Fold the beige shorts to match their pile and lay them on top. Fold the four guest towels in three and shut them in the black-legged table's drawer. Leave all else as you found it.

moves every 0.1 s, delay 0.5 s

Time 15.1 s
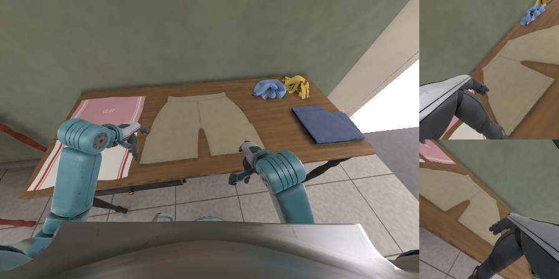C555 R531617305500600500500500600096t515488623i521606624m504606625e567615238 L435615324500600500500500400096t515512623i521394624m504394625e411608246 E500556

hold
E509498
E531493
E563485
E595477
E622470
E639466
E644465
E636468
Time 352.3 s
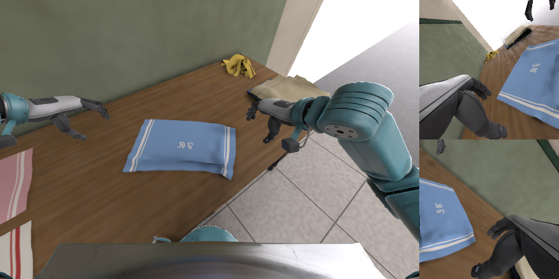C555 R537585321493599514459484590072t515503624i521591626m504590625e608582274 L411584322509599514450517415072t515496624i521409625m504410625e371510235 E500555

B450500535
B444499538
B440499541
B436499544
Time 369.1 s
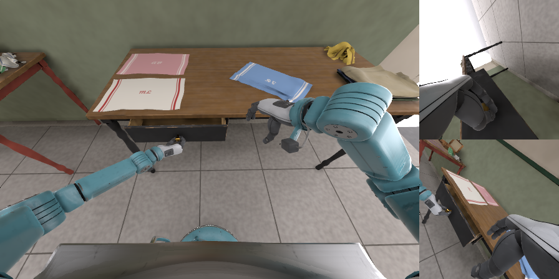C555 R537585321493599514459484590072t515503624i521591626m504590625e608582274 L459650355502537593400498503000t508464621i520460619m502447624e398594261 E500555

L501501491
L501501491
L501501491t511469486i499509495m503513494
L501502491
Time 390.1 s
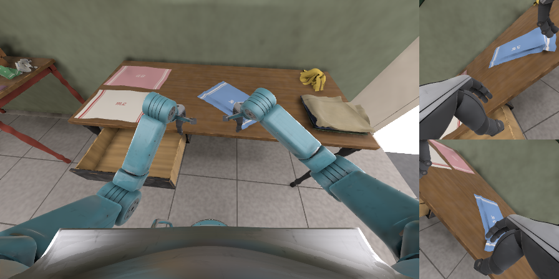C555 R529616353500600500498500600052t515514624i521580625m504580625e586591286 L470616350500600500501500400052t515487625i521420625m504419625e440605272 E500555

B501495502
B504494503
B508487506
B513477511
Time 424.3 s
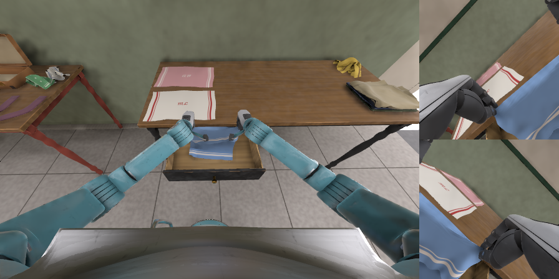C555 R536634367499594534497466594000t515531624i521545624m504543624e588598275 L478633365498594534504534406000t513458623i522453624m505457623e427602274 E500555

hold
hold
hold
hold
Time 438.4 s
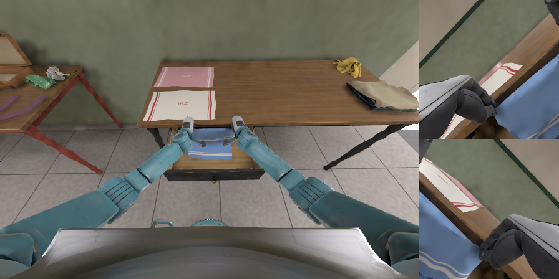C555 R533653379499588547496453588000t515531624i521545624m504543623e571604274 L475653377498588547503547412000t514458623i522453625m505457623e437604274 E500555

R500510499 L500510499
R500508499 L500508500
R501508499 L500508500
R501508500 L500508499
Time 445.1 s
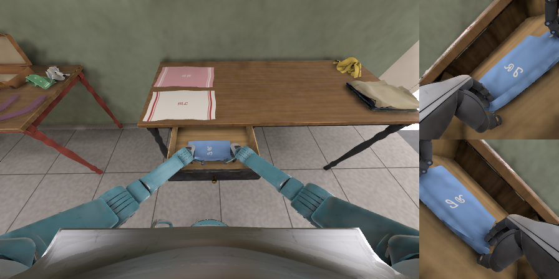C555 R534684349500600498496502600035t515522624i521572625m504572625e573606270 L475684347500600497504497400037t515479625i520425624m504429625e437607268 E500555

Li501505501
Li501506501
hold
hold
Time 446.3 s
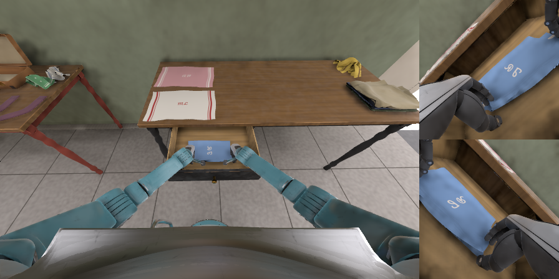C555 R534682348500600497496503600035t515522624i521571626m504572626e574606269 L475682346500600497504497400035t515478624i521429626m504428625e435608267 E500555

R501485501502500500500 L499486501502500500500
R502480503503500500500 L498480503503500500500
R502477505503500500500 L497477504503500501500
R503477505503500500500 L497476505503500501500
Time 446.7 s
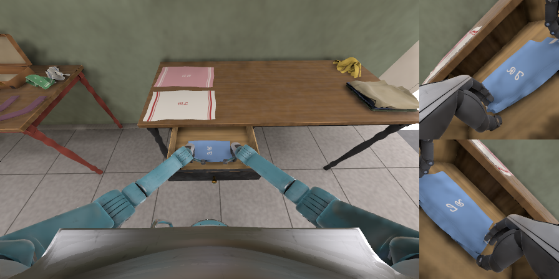C555 R534678348500600499496501600035t515522624i521571626m504572626e576606268 L475678346500600499504499400035t515478624i521429626m504428625e434608265 E500555

R503476505503500500500 L497476505503500500500
R503478504503500500500 L497478504503500500500
R501486503 L498486502502500500500
R500495501
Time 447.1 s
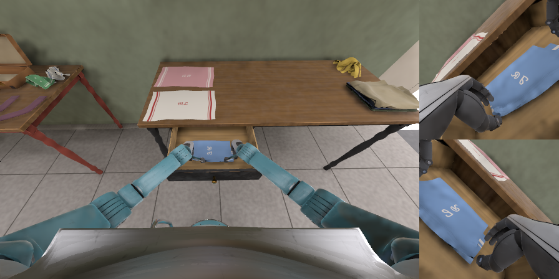C555 R534671349500600503496497600035t515522624i521571626m504572626e579606267 L474671347500600503504503400035t515478624i521429626m504428625e431608264 E500555

hold
hold
hold
R497487497t500495500i500505500m500505500e504497502 L500487498t500506500i500494500m500494500e494498502
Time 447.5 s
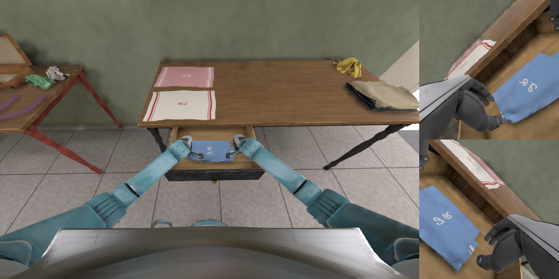C555 R535662351500600507496493600035t515522624i521571626m504572626e582605267 L473662349499600507504507400035t515478624i521429626m504428625e428608264 E500555

R493474495499500500500t500492500i500508500m500508500e506496503 L500474496499500500500t500508500i500492500m500492500
R492467494t500493500e505496504 L500467494
R492468493 L500468493
R494471488498501500500 L499471489498501500500t500501500
R496474483 L498474485
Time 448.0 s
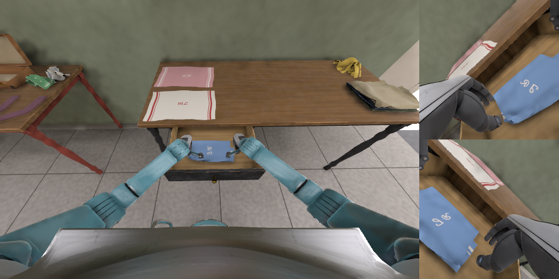C555 R535662351500600507496493600035t515522624i521572626m504572626e583605267 L473662348499600507504507400035t515478624i521429626m504428625e427608264 E500555

R497475481498501500500 L498475483498501500500
R498475481498501500500 L498475483498501500500
R498475481498501500500 L498475483498501500500
R497476480498501500500 L498475483498501500500
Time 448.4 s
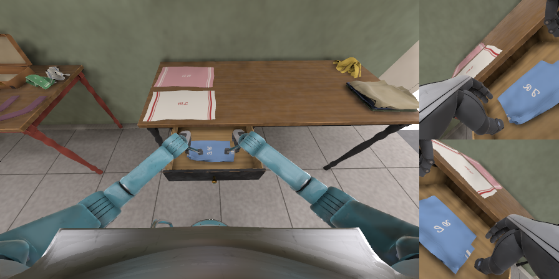C555 R532648348500600506496494600050t515515624i521579626m504580626e585604268 L473648346500600506504506400050t515486624i521421626m504421625e424607264 E500555

R497475480498501500500 L498475483498501500500
R498477482498501500500 L498477483497501500500
R499486489 L499486489e496498503
R499495496
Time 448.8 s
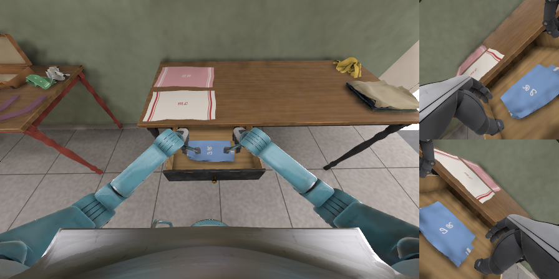C555 R531638340500600504498496600050t515514624i521579626m504580626e587604266 L472638339500600503502503400050t515486624i521421626m504420625e421607263 E500555

hold
hold
hold
B500501499
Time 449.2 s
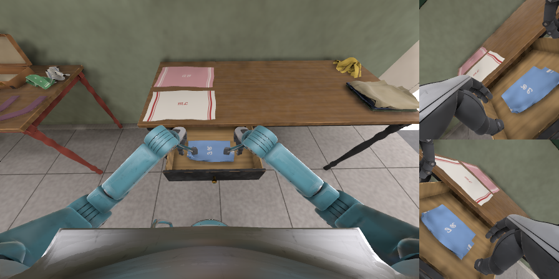C555 R530628332499600502499498600050t515514624i521579626m504580626e587604266 L471628331500600501501501400050t515486624i521421626m504420625e419606263 E500555

B500504497
B501508494
B502512491
B502516488
B502520485
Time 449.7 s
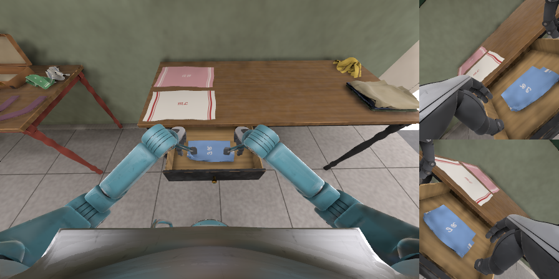C555 R530627332500600501499499600050t515514624i521579626m504580626e586604266 L471627331500600500501500400050t515486624i521421626m504420625e419606263 E500555

B503525482
B504529480
B504532477
B505535474
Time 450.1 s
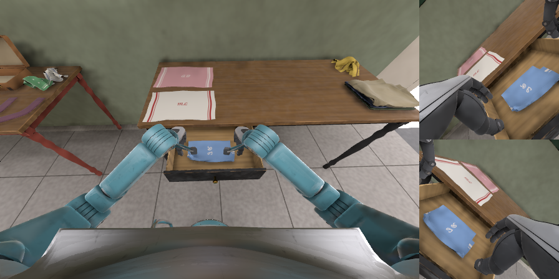C555 R530627332500600501499499600050t515514624i521579626m504580626e586604266 L471627331500600500501500400050t515486624i521421626m504420625e418606264 E500555

B505539471
B506543468
B506547466
B507550464
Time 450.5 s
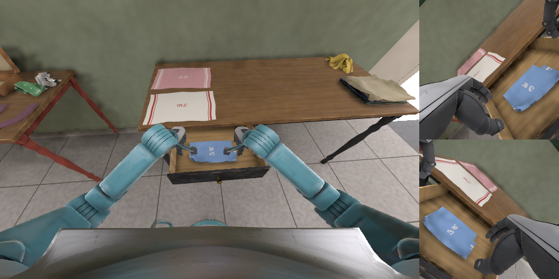C555 R530627332500600501499499600050t515514624i521579626m504580626e585604265 L471627331500600500501500400050t515486624i521421626m504420625e417606264 E500555

B508552461
B508555459
B508558457
B509560455
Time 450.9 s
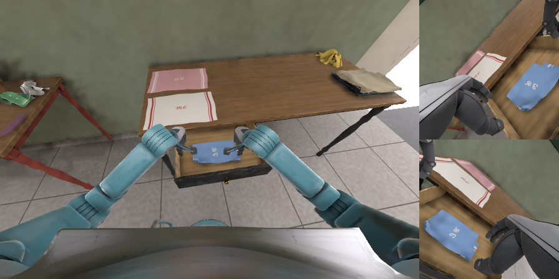C555 R530627332499600501499499600050t515514624i521579626m504580626e584604265 L471627331500600500501500400050t515486624i521421626m504420625e416606264 E500555

B510562454
L500500501 B510565452
B510567451
B510569449
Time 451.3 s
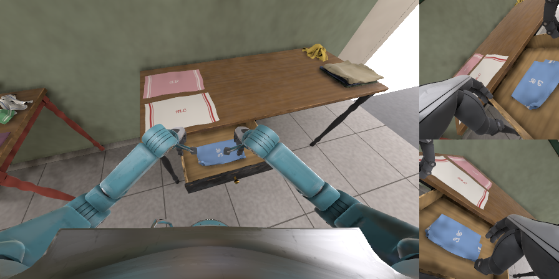C555 R530627332499600501499499600050t515514624i521579626m504580626e584604265 L471627331500600500501500400050t515486624i521421626m504420625e416606265 E500555

B511570448
B511571447
B511572447
B511573446
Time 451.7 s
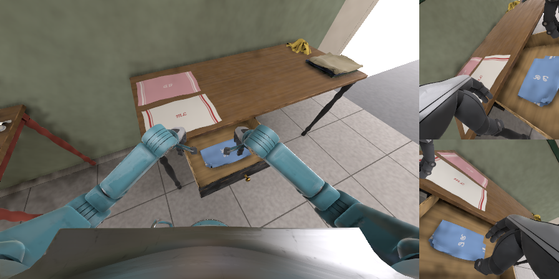C555 R530627332499600501499499600050t515514624i521579626m504580626e583604265 L471627331500600500501500400050t515486624i521421626m504420625e416606265 E500555

B512574446
B512574445
B512574445
B512574445
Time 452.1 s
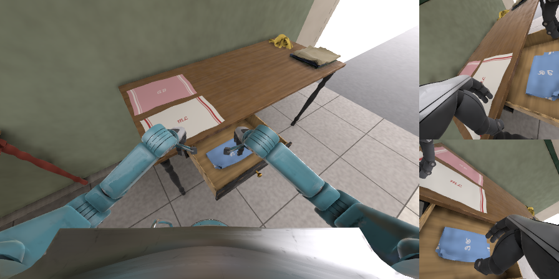C555 R530627332499600501499499600050t515514624i521579626m504580626e583604265 L471627331500600500501500400050t515486624i521421626m504420625e416606265 E500555

B512574446
B511573446
B511572447
B511571447
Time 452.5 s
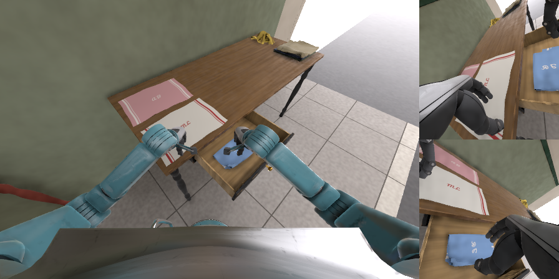C555 R530627332500600501499499600050t515514624i521579626m504580626e583604265 L471627331500600500501500400050t515486624i521421626m504420625e416606265 E500555

B511570448
B511569449
B510567451
B510565452
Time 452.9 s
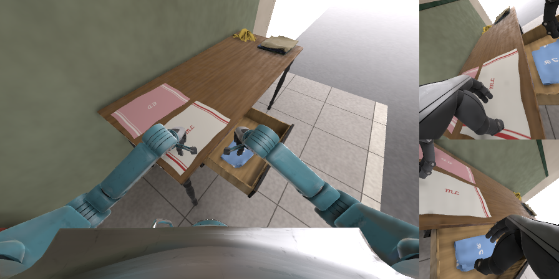C555 R530627332500600501499499600050t515514624i521579626m504580626e584604265 L471627331500600500501500400050t515486624i521421626m504420625e416606265 E500555

B509563453
B509560455
B509558457
B508555459
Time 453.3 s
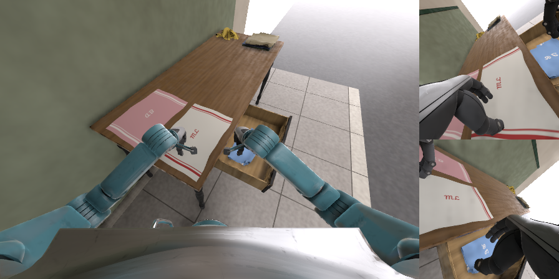C555 R530627332500600501499499600050t515514624i521579626m504580626e584604265 L471627331500600500501500400050t515486624i521421626m504420625e416606265 E500555

B507552461
B507550464
B506547466
B506543468
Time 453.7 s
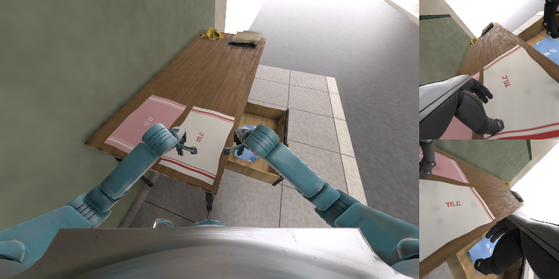C555 R530627332500600501499499600050t515514624i521579626m504580626e584604265 L471627331500600500501500400050t515486624i521421626m504420625e416606265 E500555

B505539471
B505536474
L500500500 B504532476
B504529479
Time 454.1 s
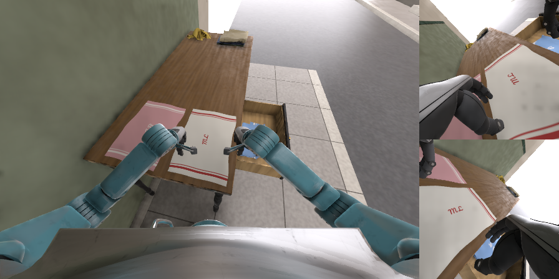C555 R530627332500600501499499600050t515514624i521579626m504580626e585604265 L471627331500600500501500400050t515486624i521421626m504420625e417606264 E500555

B503525482
B502521485
B502516488
B502512491
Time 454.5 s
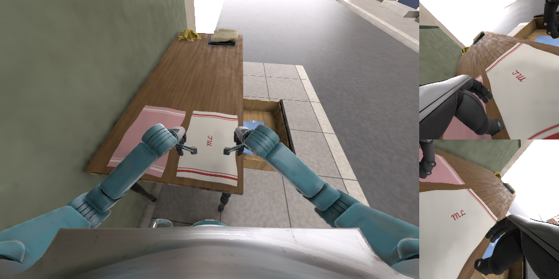C555 R530627332500600501499499600050t515514624i521579626m504580626e585604266 L471627331500600500501500400050t515486624i521421626m504420625e418606264 E500555

B501508494
B500504496
hold
hold
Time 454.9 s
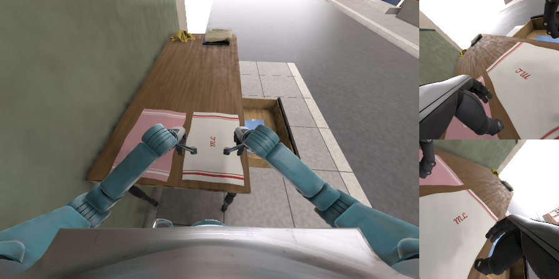C555 R530627332500600501499499600050t515514624i521579626m504580626e586604266 L471627331500600500501500400050t515486624i521421626m504420625e418606263 E500555

hold
hold
R500501500 L500502501
R504510502 L504510504
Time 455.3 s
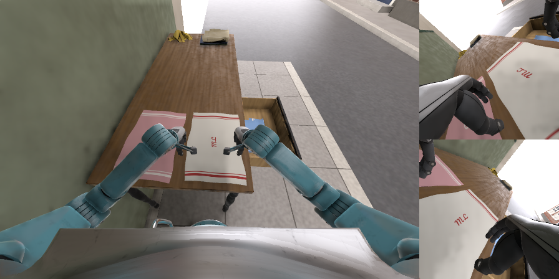C555 R530627332500600501499499600050t515514624i521579626m504580626e587604266 L471627331500600500501500400050t515486624i521421626m504420625e419606263 E500555

R507519504 L507519508
R509524505 L509523510500501500500
R509524505500501500500 L509523511
R509524505 L508523511
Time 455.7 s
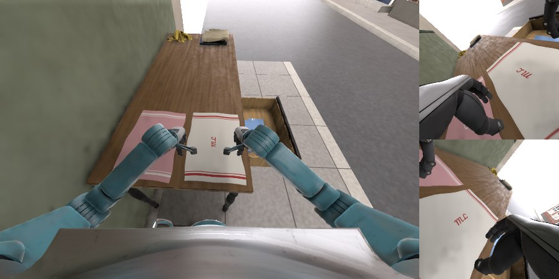C555 R530627332500600501499499600050t515514624i521579626m504580626e587604266 L471627331500600500501500400050t515486624i521421626m504420625e419606263 E500555

R508523504 L508523511501501500500
R506519504500500500500 L506520508
R503515503 L503515505
R502513503 L502513502
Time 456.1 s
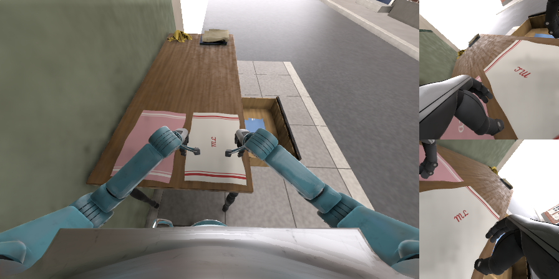C555 R533635333500600501499499600050t515514624i521579626m504580626e589604263 L474635335500600500500500400050t515486624i521421626m504420625e422607263 E500555

R501512503 L502512502
R501508502 L501508501
R500503500
hold
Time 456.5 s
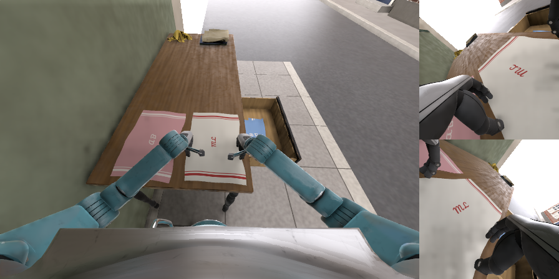C555 R535644335500600501500499600050t515514624i521579626m504580626e589605261 L477644339500600500499500400050t515486624i521421626m504420625e424607263 E500555

hold
hold
R500501500 L500501500
R500502500 L500502500
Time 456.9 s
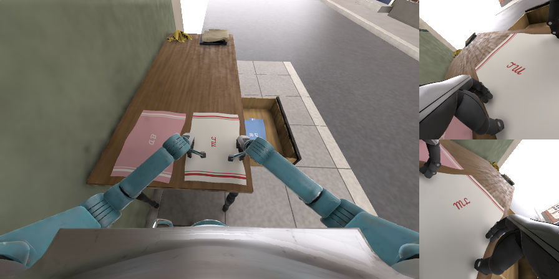C555 R536648336500600501500499600050t515514624i521579626m504580626e589605260 L477648339500600501499501400050t515486624i521421626m504420625e425608263 E500555

R500504500 L500503500
R500504500 L500504500
R500504500 L500504500
R500504500 L500504500
L500505500
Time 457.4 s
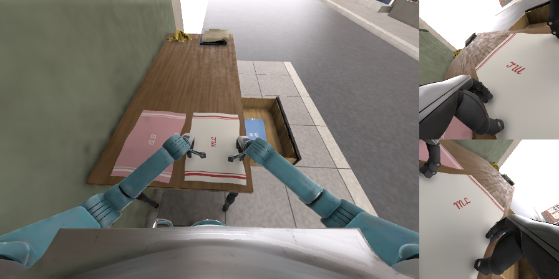C555 R536648336500600501500499600050t515514624i521579626m504580626e589605260 L477648339500600501500501400050t515486624i521421626m504420625e425608263 E500555

hold
R500505500
R500504500 L500504500
Li500499500
